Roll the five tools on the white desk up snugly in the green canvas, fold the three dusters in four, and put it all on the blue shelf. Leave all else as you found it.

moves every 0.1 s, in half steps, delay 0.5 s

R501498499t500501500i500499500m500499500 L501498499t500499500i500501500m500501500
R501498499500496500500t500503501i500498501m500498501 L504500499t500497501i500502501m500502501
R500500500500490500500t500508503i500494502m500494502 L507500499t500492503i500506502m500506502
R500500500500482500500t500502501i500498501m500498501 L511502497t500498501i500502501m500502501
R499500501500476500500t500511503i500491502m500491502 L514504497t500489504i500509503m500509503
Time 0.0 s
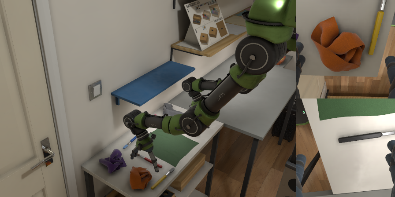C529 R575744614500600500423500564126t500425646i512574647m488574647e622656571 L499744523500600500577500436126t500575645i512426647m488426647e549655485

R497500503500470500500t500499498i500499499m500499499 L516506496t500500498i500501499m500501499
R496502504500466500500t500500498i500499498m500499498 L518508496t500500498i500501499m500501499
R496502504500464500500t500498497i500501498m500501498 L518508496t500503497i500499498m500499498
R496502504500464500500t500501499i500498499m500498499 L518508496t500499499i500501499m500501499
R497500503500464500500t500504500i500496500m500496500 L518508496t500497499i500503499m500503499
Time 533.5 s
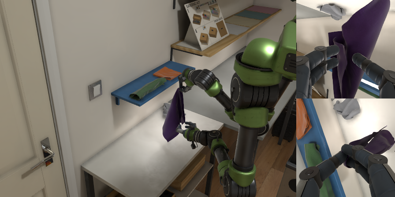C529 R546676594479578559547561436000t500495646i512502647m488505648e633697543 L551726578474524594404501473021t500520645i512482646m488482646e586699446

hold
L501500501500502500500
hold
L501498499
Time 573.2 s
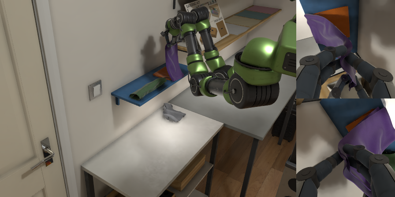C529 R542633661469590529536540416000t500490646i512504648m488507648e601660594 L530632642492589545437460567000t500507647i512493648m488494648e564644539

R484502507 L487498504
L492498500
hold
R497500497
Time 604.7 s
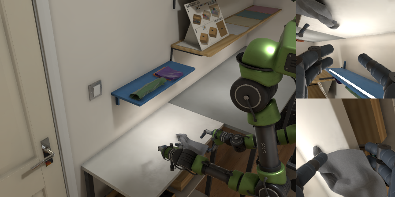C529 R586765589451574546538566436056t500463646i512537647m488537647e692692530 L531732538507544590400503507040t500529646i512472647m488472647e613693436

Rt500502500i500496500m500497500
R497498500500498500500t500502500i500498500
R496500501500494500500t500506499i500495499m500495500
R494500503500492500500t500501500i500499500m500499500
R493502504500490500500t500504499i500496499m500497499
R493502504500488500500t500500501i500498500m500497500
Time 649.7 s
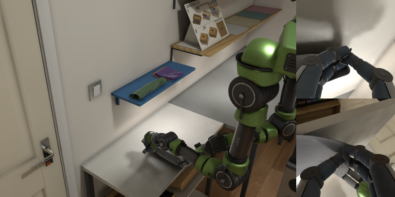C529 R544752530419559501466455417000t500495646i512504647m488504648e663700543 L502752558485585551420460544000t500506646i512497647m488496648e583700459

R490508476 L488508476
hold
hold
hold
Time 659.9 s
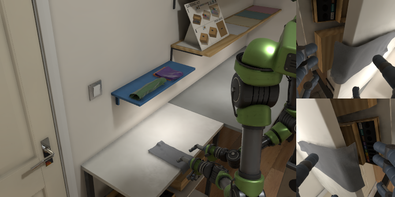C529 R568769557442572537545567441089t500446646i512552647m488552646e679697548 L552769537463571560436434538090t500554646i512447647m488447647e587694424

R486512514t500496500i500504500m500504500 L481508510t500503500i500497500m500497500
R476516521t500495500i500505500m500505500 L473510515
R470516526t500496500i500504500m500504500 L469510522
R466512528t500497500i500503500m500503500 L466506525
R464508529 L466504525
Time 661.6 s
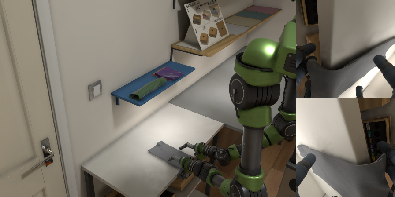C529 R556772566442572537545567441097t500443646i512557647m488556647e670699542 L541771545463571560436434539091t500554646i512446647m488447647e591697434

R514486486i500496500m500495500 L514488492t500496500i500504500m500504500
R516486485t500504500i500495500m500495500 L516488490t500495500i500504500m500505500
R516488488t500505500i500495500m500495500 L516490490i500505500m500505500
R513486487i500492500m500495500 L513490490t500495500i500505500m500505500
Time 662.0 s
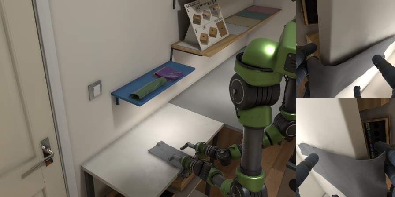C529 R558771564442572537545567441088t500447646i512553647m488552647e672698543 L542770544463571560436434539085t500551646i512448647m488450647e591697432

R511486489t500505500i500495500m500495500 L511490492t500495500i500505500m500505500
R510486490t500505500i500495500m500495500 L511490492t500495500i500505500m500505500
R509486492t500505500i500495500m500495500 L511488492t500495500i500505500m500505500
R507488493t500505500i500495500m500495500 L510490493t500495500i500505500m500505500
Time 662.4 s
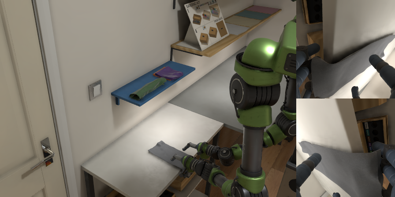C529 R560769562442572537545567441078t500452646i512548647m488546647e675698544 L544768543463571560436434539075t500546646i512453647m488455647e591696430

R506488492t500505500i500495500m500495500 L510490493t500495500i500505500m500505500
R504488493t500505500i500495500m500495500 L510490496t500495500i500505500m500505500
R506490494t500505500i500495500m500495500 L510488496t500495500i500505500m500505500
R504490496t500505500i500495500m500495500 L509490494t500495500i500505500m500505500
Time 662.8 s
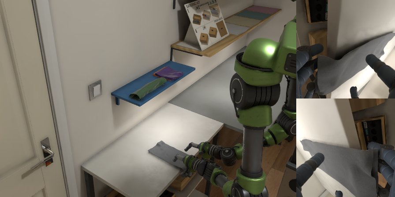C529 R562767561442572537545567441067t500458646i512542647m488541647e677697545 L546767542463571560436434538065t500541646i512458647m488460647e590695428

R504492496t500505500i500495500m500495500 Li500505500
Rt500502500i500498500m500499500 L504496496i500502500m500502500
Rt500506499i500495499m500496499 Lt500494499i500504499m500504499
Rt500503500i500498500m500498500 Lt500500499i500502500m500501500
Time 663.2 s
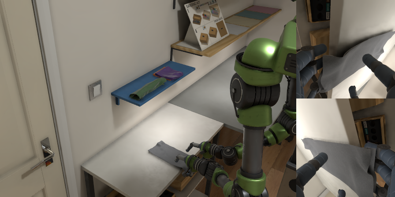C529 R563765560442572537545567441055t500463646i512537647m488535647e678697546 L547765541463571560436434539054t500535646i512463647m488466647e589695426

Rt500506498i500495499m500495499 Lt500501500i500502500
Rt500498500i500499500m500500501
Rt500501500i500497500m500498500 Lt500498500i500504500m500503500
R501502499t500502500 L504500499i500502500m500502500
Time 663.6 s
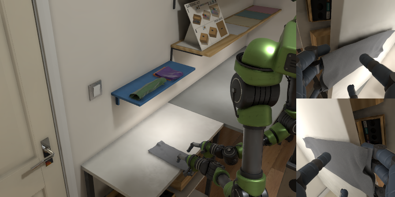C529 R563764559442572537545567441047t500468646i512532647m488531647e678697546 L548764540463571560436434539046t500531646i512468647m488469647e589694425

R503502497t500502500i500497500m500497500 L506502497t500497500i500503500m500503500
R503502494t500501500i500499500m500499500 Lt500499500i500501500m500501500
R503502494t500503499i500497499m500496499 L506504497t500497499i500504499m500503499
R503504494t500504500i500496500m500495500 L506504497t500497500i500503500m500503500
R504504496 L507504496t500494500i500505500m500505500
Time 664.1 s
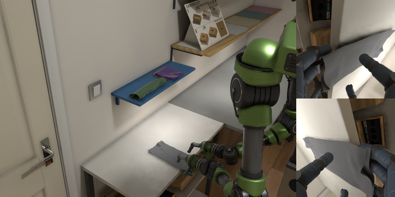C529 R563764559442572537545567441040t500471645i512528646m488529647e679697546 L548764540463571560436434539042t500530645i512471647m488471647e589694425

R506504494t500503501i500496501m500496501 L507502496t500497501
Rt500506501i500493501m500496501 L507502496t500493500i500508500m500508500
R506502494t500504500i500496500m500495500 L507504496t500499500i500502500m500501500
R504504493t500507500i500495500m500494500 L507504496t500495498i500504499m500504499
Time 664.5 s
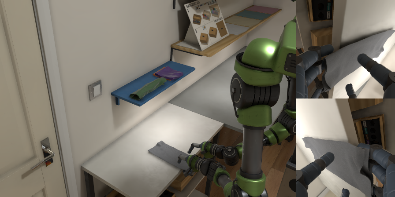C529 R563765558442572537545567441035t500474645i512526646m488526646e678697546 L549765540463571560436434539037t500527645i512474646m488474646e589694425

Ri500494500m500494500 L507504496t500496500i500505500m500505500
R503504494t500504500m500494500 L507504496m500504500
R503504494t500504500i500494500m500494500 Lm500504500
R504504496t500504500i500494499m500494499 L506502497t500496500i500505500m500504500
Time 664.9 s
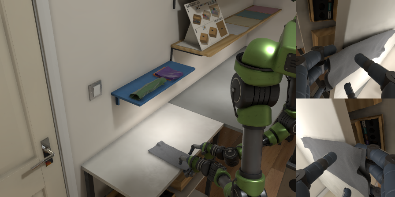C529 R564765558442572537545567441024t500479645i512520647m488521647e678697547 L550765539463571560436434539025t500521645i512479647m488479647e588694425

R504502496t500504500i500494499m500494499 Lt500496500i500505500m500504500
Rt500504500i500495500m500494500 L503500497t500496500i500505500m500504500
Rt500504500i500495500 Lt500496500i500505500m500504500
Rt500504500i500496500m500496500 L501500499t500496500i500505500m500504500
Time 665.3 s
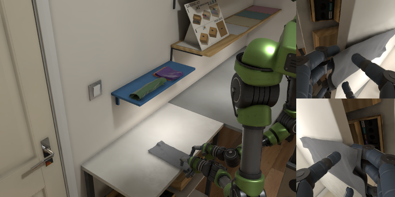C529 R565766557442572537545567441013t500485645i512515647m488514647e678697547 L551766539463571560436434538017t500517645i512484646m488483646e587694424

Rt500505500i500495500m500495500 Lt500496500i500505500m500504500
Rt500505500i500494500m500494500 Lt500496500i500505500m500504500
Rt500506499m500494499 Lt500496500i500505500m500505500
Rt500504498i500496498m500496498 Lt500496500i500505500m500505500
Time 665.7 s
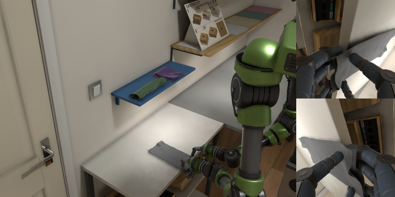C529 R565766556442572537545567441002t500489645i512509647m488508647e678697547 L551766538463571560436434539008t500513645i512489647m488487646e587694424

Rt500510496i500492496m500492496 Lt500495500i500506500m500505500
Rt500514494i500489495m500489495 Lt500494500m500506500
Rt500515494i500488495m500488495 Lt500498499m500506499
Lt500493497i500507497m500506498
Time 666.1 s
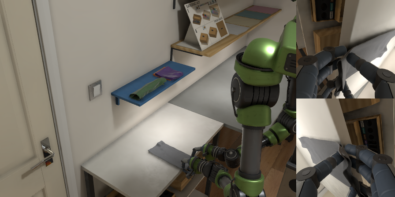C529 R565766556442572537545567441000t500490647i512507648m488506648e678697547 L551766538463571560436434539000t500509645i512494647m488492646e587694424

Lt500488495i500511495m500509496
Lt500484493i500513494m500511495
hold
Lm500511495
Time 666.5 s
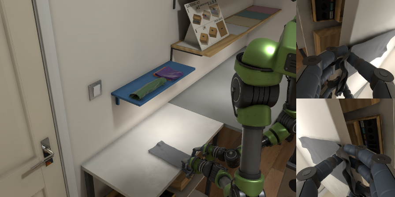C529 R565766556442572537545567441000t500491647i512506648m488505648e678697547 L551766538463571560436434539000t500509647i512496649m488494648e587694424

R500498500 L500498500
R499484501 L499484501
R496464504 L494464503
R493444507500502500500 L491444506
R490428510 L489428508
R484418512500504500500 L483418511
R480412517 L479412515
R476410521 L474410519500502500500
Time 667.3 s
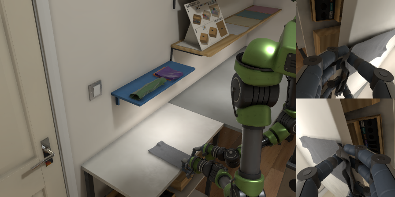C529 R565765557442572537545567441000t500491647i512506648m488505648e679697547 L551765538463571560436434539000t500508647i512496648m488495648e587694424

R474410525501502501500 L473408524
R471410528501502501500 L471410525
R470412529501504501500 L468410528501502501500
R467414532 L467414532
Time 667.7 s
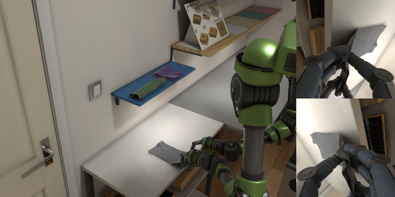C529 R562753558442572538544567440000t500491647i512506648m488505648e681696547 L549753540463571560436434539000t500508647i512496648m488495648e589693421

R465416536500504500500 L464416535501504501500
R463418539500504500500 L463418539
R461420543500506500500 L460418542
R463420545 L461418543500502500500
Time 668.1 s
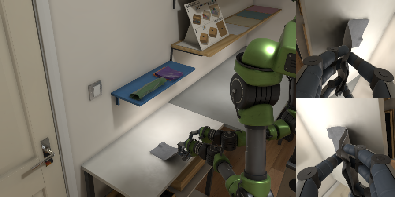C529 R558739562443572539544567440000t500491647i512506648m488505648e681696545 L544739544464571560436434539000t500508647i512496648m488495648e593693421

R464420546501506501500 L463420545500502500500
R468420548 L467420546
R471420548500506503500t500514493 L470420546499504501500
R477418551 L475420549
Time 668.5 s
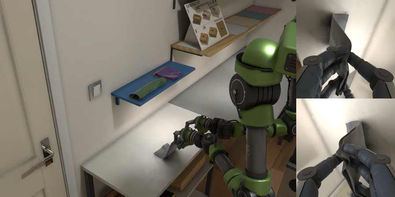C529 R552727568444572540542567439000t500491647i512506648m488505648e677698542 L538727550465571561437434540000t500508647i512496648m488495648e594695426

R481420552499506501500 L479420551
R489420555499506501500 L486420552501502501500
R496422557 L496420554
R505422557499504501500 L505422554501504499500
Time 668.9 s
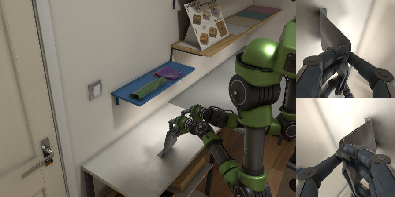C529 R547714575444572542541567438000t500491647i512506648m488505648e670699540 L533714557465571561437434541000t500508647i512496648m488495648e593697436

R513422557501504501500 L513422557501504499500
R520424558501506501500 L517424558
R522424560 L522424560501504499500
R523426561500506500500 L523426558
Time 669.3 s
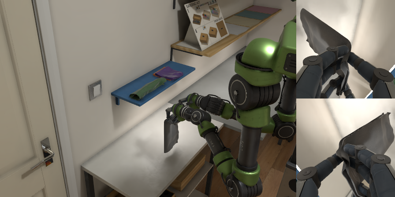C529 R544702584445572542538567436000t500491647i512506648m488505648e663700540 L530702565466571562438434542000t500508647i512496648m488495648e589699446

R524426560 L523426558
R526426561500506500500 L526426558501502499500
R530428560 L527428560
R532428561501504501500 L532430561500502500500
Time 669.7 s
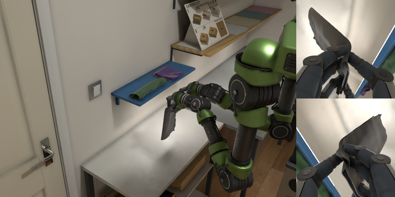C529 R546691593446572544536567435000t500491647i512506648m488505648e658700540 L532691575468571563438434543000t500508647i512496648m488495648e585700458

R536430563501504501500 L534430561500502500500
R537432561 L536432560
R539432563499504501500 L539432560
R539432563499504501500 L539434560500502500500
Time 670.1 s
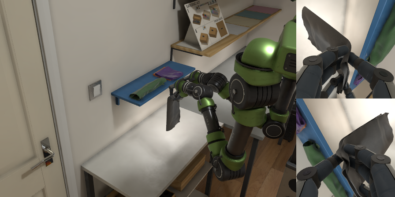C529 R549680603447572545535567434000t500491646i512506648m488505648e652700542 L535679584469571563438434543000t500508647i512496648m488495648e582698471

R539432563 L537434561
R539436563501504501500 L537436561
R540438564 L537438564
R540440567500504500500 L539440566
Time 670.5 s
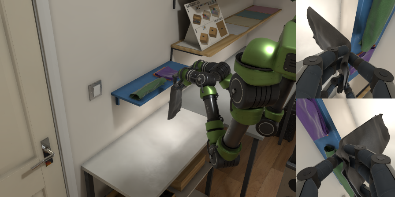C529 R554669613447572545534567434000t500491646i512506648m488506648e646699546 L540669594470571564439434544000t500508647i512496648m488495648e580695485

R541442569 L540442567
R541446569500504500500 L540448567
R539452566 L537452564
R534458559 L533458557
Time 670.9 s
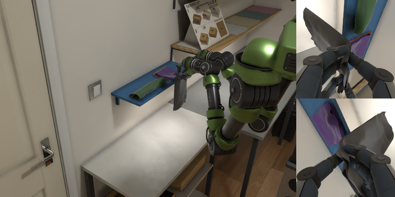C529 R560659623447572546532567433000t500491646i512505648m488506648e640697553 L546659605470571564439434545000t500508647i512496648m488495648e581690498

R530464551 L529462550
R521474536500502500500 L521474533
L511484517
hold
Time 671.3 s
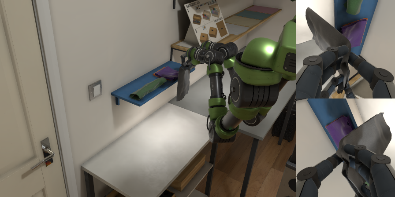C529 R566651634448572547531567432000t500491646i512505648m488506648e634695562 L552651616470571564439434545000t500508647i512496648m488495648e583683510

hold
hold
hold
hold
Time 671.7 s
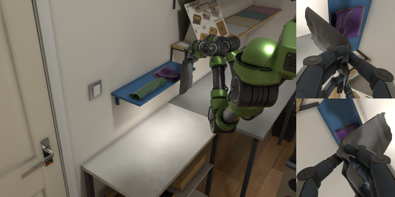C529 R570647641448572547531567432000t500491646i512505648m488506648e633692569 L556646623470571564439434545000t500508647i512496648m488495648e584678516

hold
hold
hold
hold
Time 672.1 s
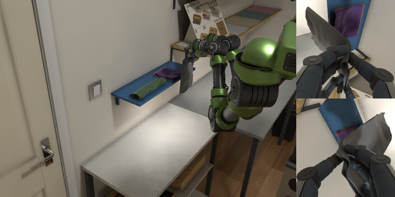C529 R570646641449572547531567432000t500491646i512505648m488506648e632692569 L556646623470571564439434545000t500508647i512496648m488495648e584678517

hold
R491498503 L490500501
R481496510 L480498508
R469494516 L469494514
R461492521 L462492518
R457488525 L457488522
R457484528 L454486525
R457480528 L456482526
R457478528 L457478525
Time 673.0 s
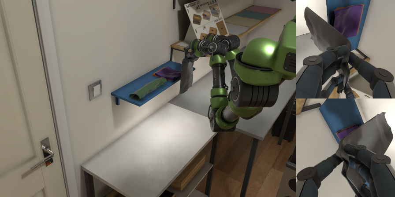C529 R569646642449572547531567432000t500491646i512505648m488506648e631691570 L554646624470571564439434545000t500508647i512496648m488495648e583677518

R459474526 L457474525
R459472526 L459472523
R460470528 L459472523
R461468526 L459470523
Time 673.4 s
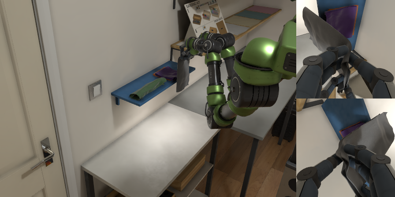C529 R562644646449572547531567432000t500491646i512505648m488506648e626688574 L548644628471571564439434545000t500508647i512496648m488495648e580673521

R461470526 L459470523
R460470525 L459470523
R459472526 L457472525
R457474528 L457476525
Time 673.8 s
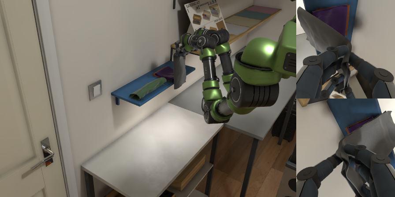C529 R556640651449572547531567432000t500491646i512505648m488506648e621684579 L542640633470571564439434545000t500508647i512496648m488495648e577669525

R456480529 L456480526
R456484529 L453486526
R454490530 L453490529
R454494530 L453494529
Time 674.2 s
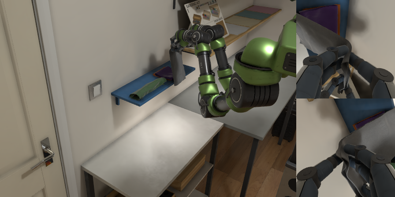C529 R550636655449572547531566432000t500491646i512505648m488506648e616679583 L536636637470571564439434545000t500508647i512496648m488495648e573663529

R456496529 L454496528
R457498528 L457498525
R463498525 L461498521
R469498519 L466500516
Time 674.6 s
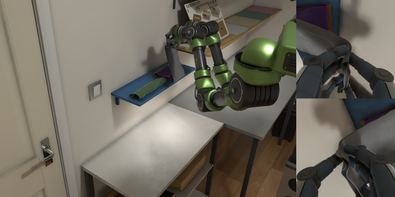C529 R544633660449572547531566432000t500491646i512505648m488506648e612675587 L529633642470571564439434545000t500508647i512496648m488495648e570658533

R479498512 L476500510
hold
hold
hold
